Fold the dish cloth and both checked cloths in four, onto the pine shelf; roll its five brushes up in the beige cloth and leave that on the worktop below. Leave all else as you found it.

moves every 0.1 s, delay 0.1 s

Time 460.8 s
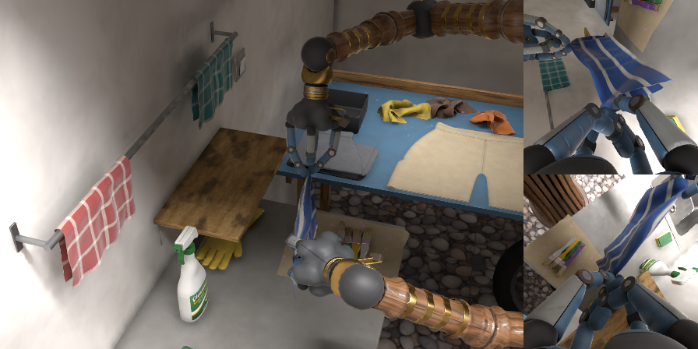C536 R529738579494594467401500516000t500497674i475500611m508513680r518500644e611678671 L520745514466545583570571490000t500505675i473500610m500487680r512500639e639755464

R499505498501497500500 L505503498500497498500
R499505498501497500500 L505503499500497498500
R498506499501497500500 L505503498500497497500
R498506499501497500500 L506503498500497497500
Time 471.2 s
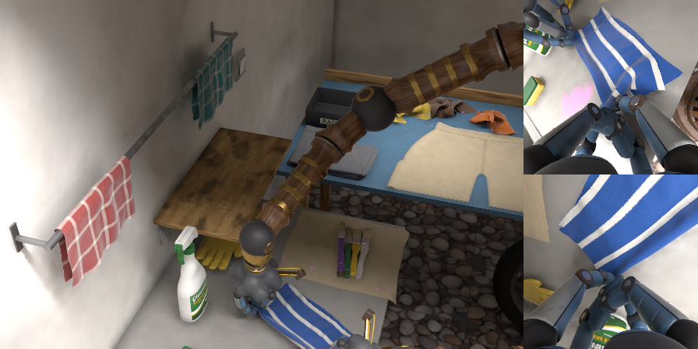C536 R493818542496598519427511432000t500497674i475500611m508513680r518500644e567699586 L538819494456571556573491568000t500505675i473500610m500487680r512500639e670745445

hold
hold
L501499501
L501499502
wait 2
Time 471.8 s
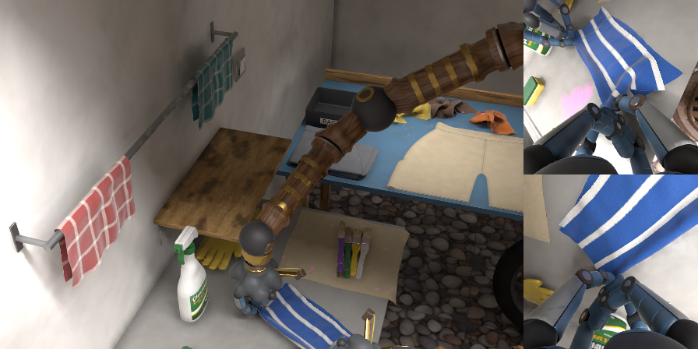C536 R493818542496598520427511432000t500497674i475500611m508513680r518500644e567699586 L538819494456571555572491568000t500505675i473500610m500487680r512500639e670745445

hold
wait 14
Le497499492
Le495498484
Le495498482
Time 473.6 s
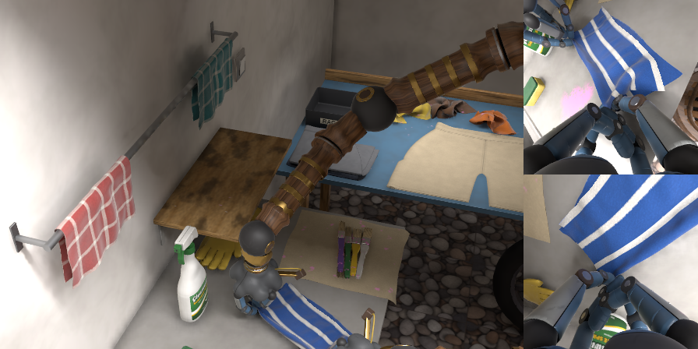C536 R493818542496598520427511432000t500497674i475500611m508513680r518500644e567699586 L538819494456571555572492568000t500505675i473500610m500487680r512500639e670745443

Le494498482
Le494498481
Le494497481
Le493497481
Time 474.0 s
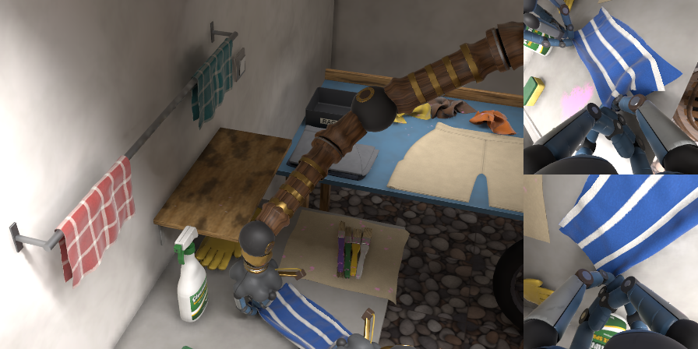C536 R493818542496598520427511432000t500497674i475500611m508513680r518500644e567699586 L538819494456571555572491568000t500505675i473500610m500487680r512500639e668743435

Le493497481
Le492497481
R501498501 Le491496481
Le491495482
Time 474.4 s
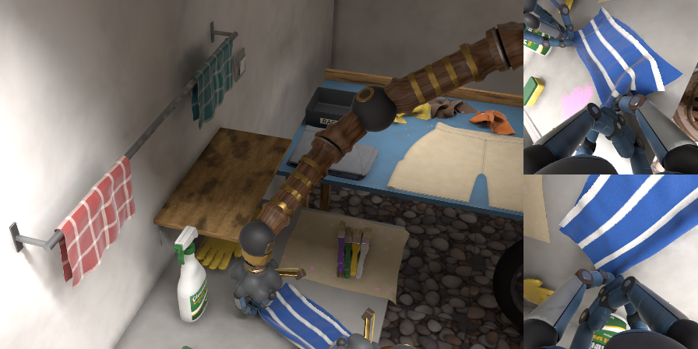C536 R493818542496598520427511432000t500497674i475500611m508513680r518500644e567699586 L538819494456571555572491568000t500505675i473500610m500487680r512500639e666741426

Le490496482
Le490496481
Le489495482
Le489495482
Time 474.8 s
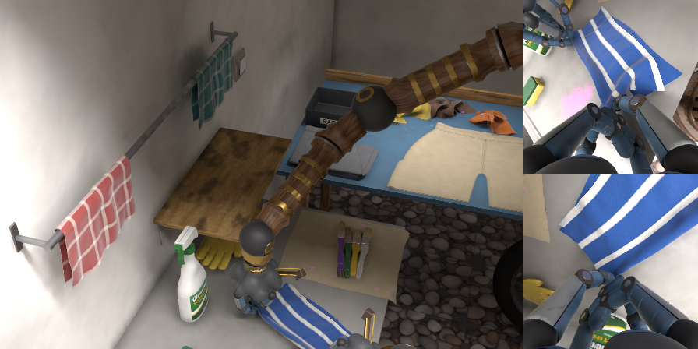C536 R493818542496598520427511432000t500497674i475500611m508513680r518500644e567699586 L538819494456571555572491568000t500505675i473500610m500487680r512500639e662739418

Le488495482
Le488495483
Le487494483
Le487494483
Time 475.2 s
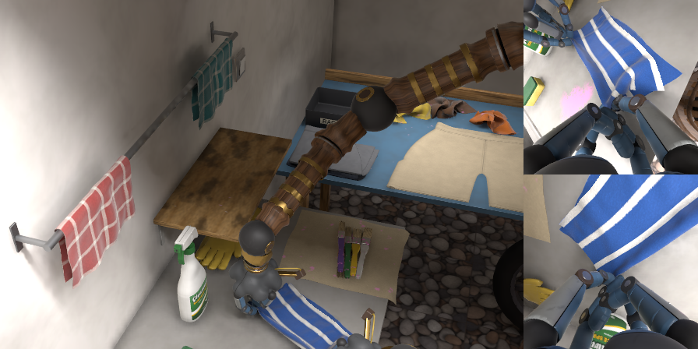C536 R493818542496598520427511432000t500497674i475500611m508513680r518500644e567699586 L538819494456571555572491568000t500505675i473500610m500487680r512500639e657736410

Le486494484
Le486494484
Le486494485
Le486493485
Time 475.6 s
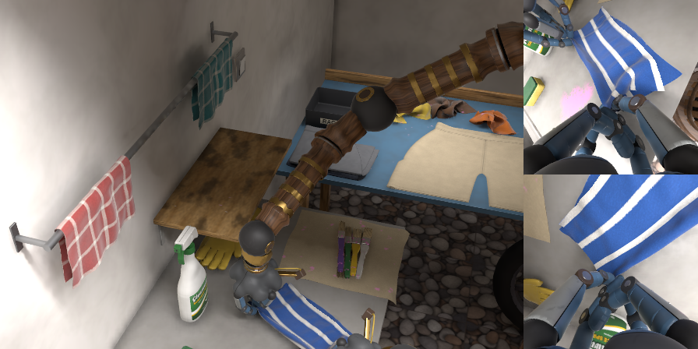C536 R493818542496598520427511432000t500497674i475500611m508513680r518500644e567699586 L538819494456571555572491568000t500505675i473500610m500487680r512500639e652734402

Le485493486
Le485493487
Le485494487
Le485494487
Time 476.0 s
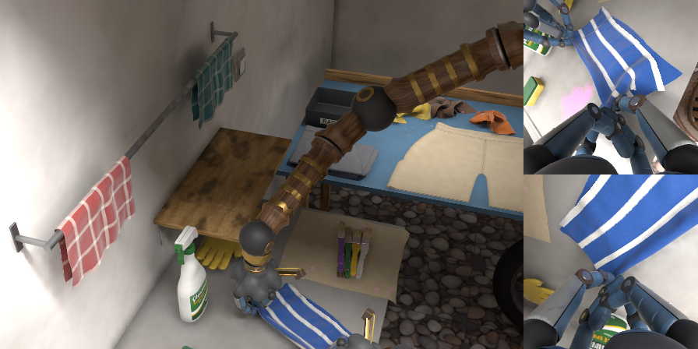C536 R493818542496598520427511432000t500497674i475500611m508513680r518500644e567699586 L538819494456571555572491568000t500505675i473500610m500487680r512500639e646730396

Le485494488
Le485493489
Le485493490
Le484493490
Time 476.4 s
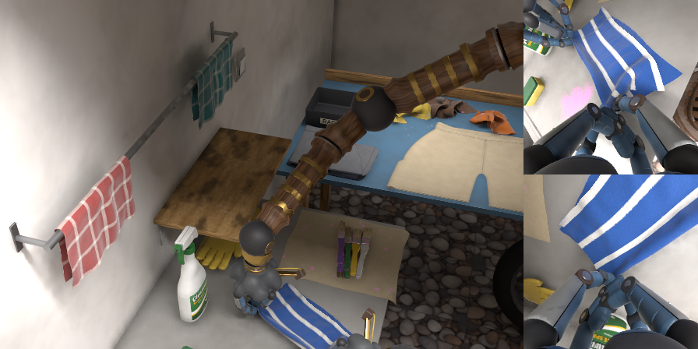C536 R493818542496598520427511432000t500497674i475500611m508513680r518500644e567699586 L538819494456571555572491568000t500505675i473500610m500487680r512500639e640727391

Le484494490
Le485494491
Le485494492
Le485494492
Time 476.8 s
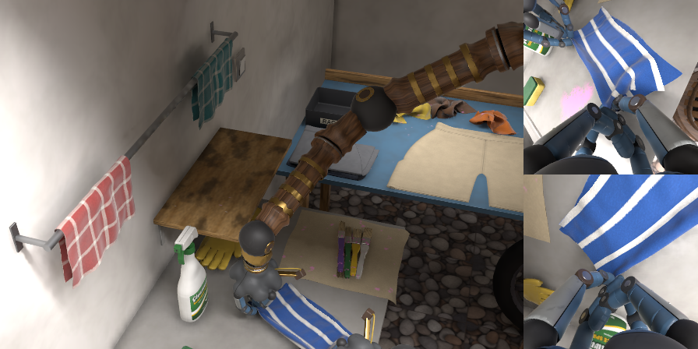C536 R493818542496598520427511432000t500497674i475500611m508513680r518500644e567699586 L538819494456571555572491568000t500505675i473500610m500487680r512500639e635725387

R502499501 L502499500
R503497503 L504497502499500501500e497499499
R505494505499500500500 L505494504498500502500e505502503
R506492506 L506493505497500503500e511505506
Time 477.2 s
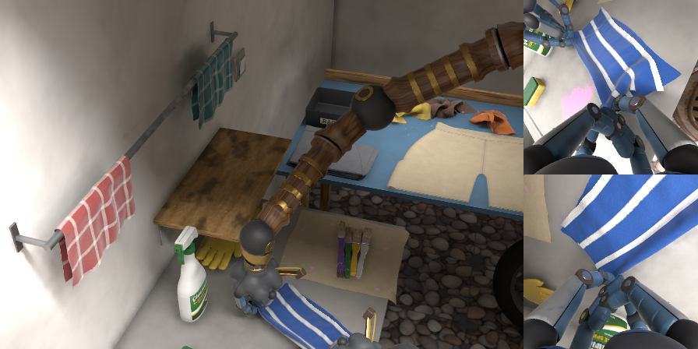C536 R493818542496598520427511432000t500497674i475500611m508513680r518500644e567699587 L538818494456571555572492568000t500505675i473500610m500487680r512500639e632723385

R506491505499500501500e498494511 L507493506497500504500e514506508
R506491506 L507492507497500504500e516506509
R506491506499500500500 L507491506497500504500
R507491506498500500500 L507491507496500505500
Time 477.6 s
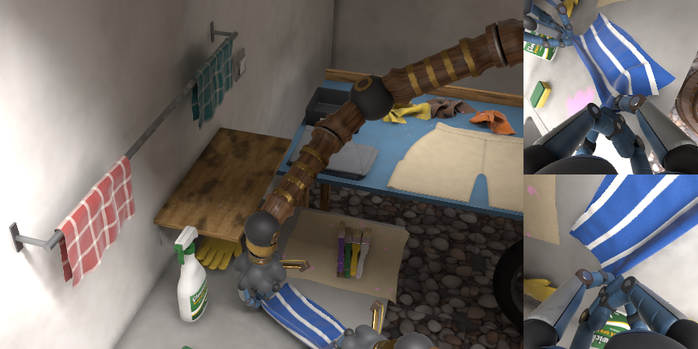C536 R496814545495598518427509432000t500497674i475500611m508513680r518500644e567696594 L541815497452571552573500568000t500505675i473500610m500487680r512500639e639725388

R507489507 L508491508495500505500
R508488508499500500500 L508489509495500505500
R509488509499500500500 L509489508495500506500
R510488509498500500500 L510489509495500506500
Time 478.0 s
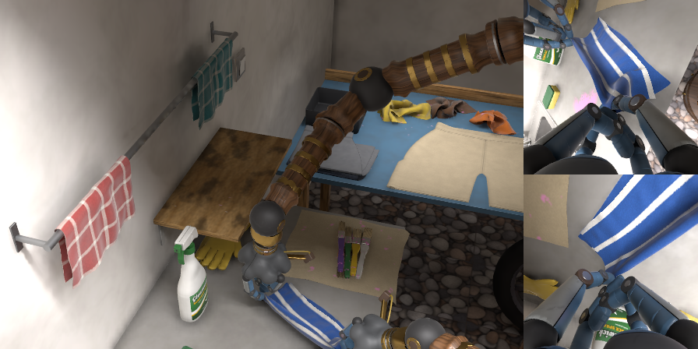C536 R498810548494598516427507432000t500497674i475500611m508513680r518500644e568695603 L544811500446570547573511568000t500505675i473500610m500487680r512500639e648728394

R510488509 L510489509495500506500
R509488509499500500500 L510488509495500506500
R509488509498500500500 L511488509495500506500
R510488510e504493519 L511488510495500507500
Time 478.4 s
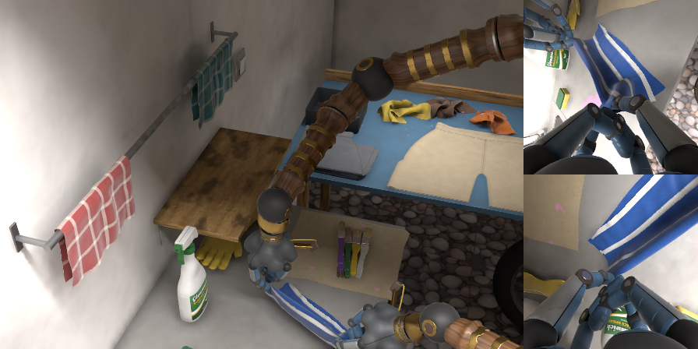C536 R502805551494599514427505431000t500497674i475500611m508513680r518500644e570693612 L547806503440568542571522567000t500505675i473500610m500487680r512500639e658730400

R511487511498500499500e503492518 L511488510495501508500
R511486511498500499500 L512487511495501508500
R511486511498500499500 L512487511495501507500e516501513
R511486510498500499500 L512487510495500507500e515500512
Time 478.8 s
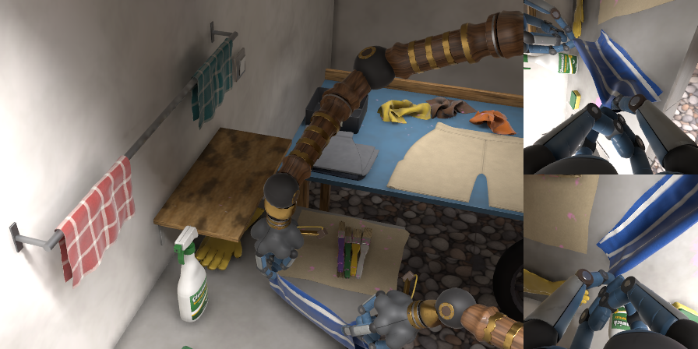C536 R507799556494599511428503431000t500497674i475500611m508513680r518500644e572690621 L552800507432564537569536564000t500505675i473500610m500487680r512500639e668730406

R510486510497500499500 L512487510495500508500e517499514
R510487510 L512488510495501508500e518499515
R511488511498500499500 L512489511495501507500
R511489510498500499500 L511490510495501507500
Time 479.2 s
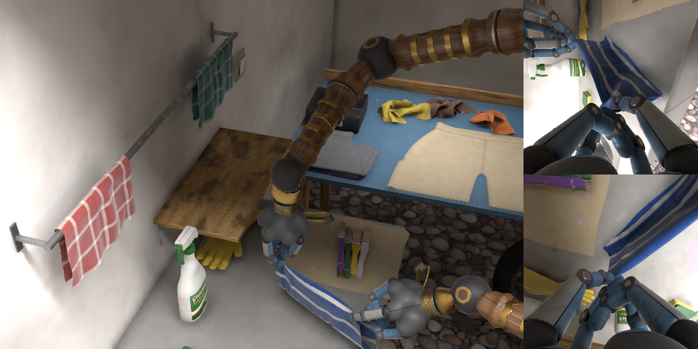C536 R511793560495600508428502431000t500497674i475500611m508513680r518500644e575688630 L556795511426558533564548559000t500505675i473500610m500487680r512500639e676729412

R511490510498501499500 L511490510496501507500
R510491509498501499500 L511492510496500507500
R510492509498500499500 L510493509496500507500
R509493509498500499500 L510494508495501507500e508499509
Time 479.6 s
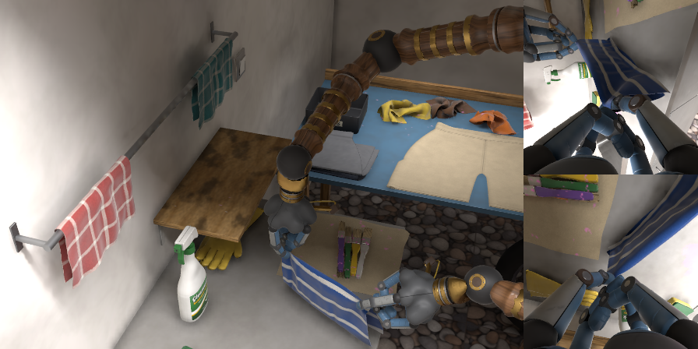C536 R515789564496600504427500432000t500497674i475500611m508513680r518500644e579687638 L561790516420553529559559555000t500505675i473500610m500487680r512500639e684728419

R509494508 L510495508495500506500e502500504
R508494507499500499500 L510496508496500505500e503501506
R508495507499500498500 L508496507496500505500e506500509
R508496507499500498500 L508497506496500505500
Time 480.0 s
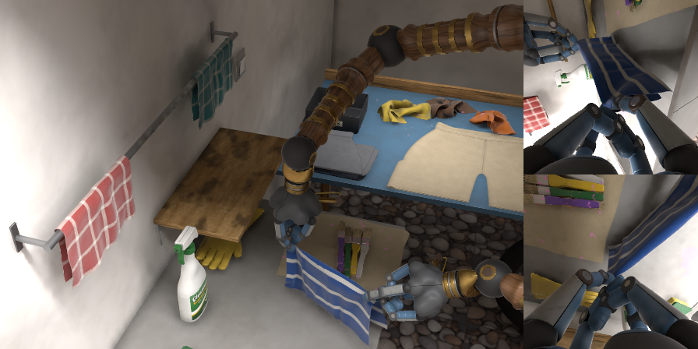C536 R519787568497600502427499432000t500497674i475500611m508513680r518500644e583686643 L564788519416548526554567550000t500505675i473500610m500487680r512500639e687728422

R508496506 L508497506496500504500
R507497506499500499500 L508497506496500504500e499503503
R506497505 L507497505497500504500e494504498
R505497504499500499500 L506498504498500503500e491505496
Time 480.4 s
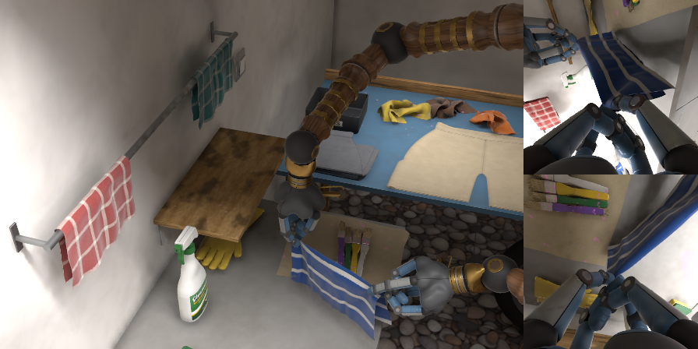C536 R522786570499600501427500431000t500497674i475500611m508513680r518500644e586685647 L567787521413544524550573546000t500505675i473500610m500487680r512500639e689728425

R505498503 L505499503498500503500e490505496
R503499502 L503499502
R502499500
hold
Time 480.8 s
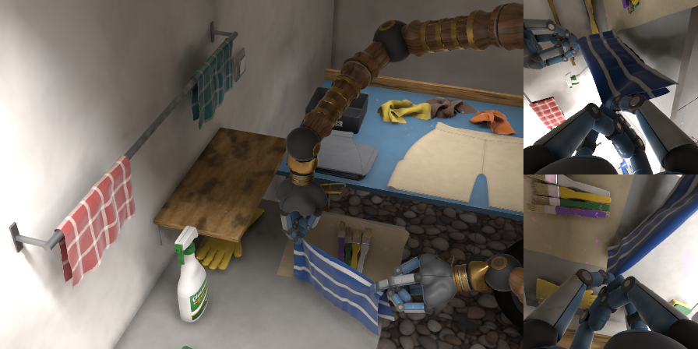C536 R523785572500600500427500432000t500497674i475500611m508513680r518500644e587685649 L569786523412541522547576544000t500505675i473500610m500487680r512500639e686729423

hold
hold
hold
L501500499
